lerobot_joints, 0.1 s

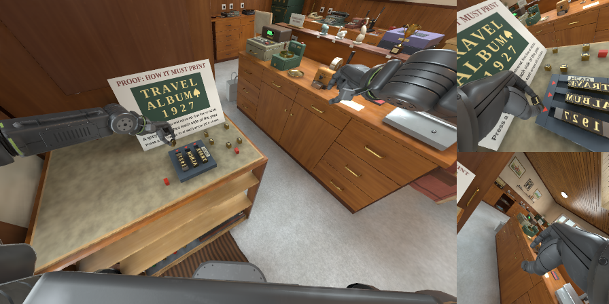R joints 119 72 -103 125 50 -61 65, 544 -266 317, 47 0 -88, 88 0 47, 19, tips 12 18 104, 13 61 105, 6 37 63, -9 34 55, -18 33 50. L joints 104 64 -119 103 88 -33 34, 547 252 99, -7 -28 -96, -98 20 2, 8, tips 12 -25 104, 13 -55 105, 6 -37 52, -9 -35 47, -18 -35 43. Torso joints 730. Base. Camera 129 4 536, 65 3 -76, 5 -100 0
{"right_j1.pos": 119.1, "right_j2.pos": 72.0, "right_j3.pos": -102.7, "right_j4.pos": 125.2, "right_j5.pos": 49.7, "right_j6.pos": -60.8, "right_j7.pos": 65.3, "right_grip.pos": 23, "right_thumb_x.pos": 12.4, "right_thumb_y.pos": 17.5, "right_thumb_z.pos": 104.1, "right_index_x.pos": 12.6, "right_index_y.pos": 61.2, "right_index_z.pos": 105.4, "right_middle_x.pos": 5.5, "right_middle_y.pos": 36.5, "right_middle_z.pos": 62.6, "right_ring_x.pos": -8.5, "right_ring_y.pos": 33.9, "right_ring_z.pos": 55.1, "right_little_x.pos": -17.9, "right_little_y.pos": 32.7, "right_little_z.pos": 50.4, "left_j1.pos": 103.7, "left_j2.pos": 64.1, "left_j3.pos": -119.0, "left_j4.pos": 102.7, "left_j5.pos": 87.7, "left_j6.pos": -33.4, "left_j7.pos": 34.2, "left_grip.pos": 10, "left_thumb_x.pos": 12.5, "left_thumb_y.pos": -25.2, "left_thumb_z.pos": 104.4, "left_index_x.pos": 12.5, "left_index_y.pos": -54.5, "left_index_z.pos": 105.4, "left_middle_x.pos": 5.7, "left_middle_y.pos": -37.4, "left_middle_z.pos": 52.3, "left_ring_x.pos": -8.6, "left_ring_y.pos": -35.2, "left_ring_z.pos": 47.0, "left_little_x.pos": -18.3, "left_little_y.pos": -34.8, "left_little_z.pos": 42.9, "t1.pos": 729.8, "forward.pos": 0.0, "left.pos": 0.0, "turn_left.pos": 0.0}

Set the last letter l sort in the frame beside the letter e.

{"right_j1.pos": 119.0, "right_j2.pos": 72.0, "right_j3.pos": -102.8, "right_j4.pos": 125.0, "right_j5.pos": 49.7, "right_j6.pos": -60.7, "right_j7.pos": 65.2, "right_grip.pos": 24, "right_thumb_x.pos": 12.5, "right_thumb_y.pos": 17.4, "right_thumb_z.pos": 104.1, "right_index_x.pos": 12.3, "right_index_y.pos": 61.4, "right_index_z.pos": 105.3, "right_middle_x.pos": 5.5, "right_middle_y.pos": 36.6, "right_middle_z.pos": 62.7, "right_ring_x.pos": -8.6, "right_ring_y.pos": 33.9, "right_ring_z.pos": 55.3, "right_little_x.pos": -17.2, "right_little_y.pos": 32.9, "right_little_z.pos": 50.0, "left_j1.pos": 103.7, "left_j2.pos": 63.9, "left_j3.pos": -119.0, "left_j4.pos": 102.6, "left_j5.pos": 87.7, "left_j6.pos": -33.4, "left_j7.pos": 34.4, "left_grip.pos": 0, "left_thumb_x.pos": 13.7, "left_thumb_y.pos": -38.6, "left_thumb_z.pos": 99.8, "left_index_x.pos": 14.7, "left_index_y.pos": -40.2, "left_index_z.pos": 101.0, "left_middle_x.pos": 5.6, "left_middle_y.pos": -37.4, "left_middle_z.pos": 52.2, "left_ring_x.pos": -8.8, "left_ring_y.pos": -34.9, "left_ring_z.pos": 47.0, "left_little_x.pos": -18.0, "left_little_y.pos": -34.9, "left_little_z.pos": 43.1, "t1.pos": 729.8, "forward.pos": -3.8, "left.pos": 50.8, "turn_left.pos": -6.1}
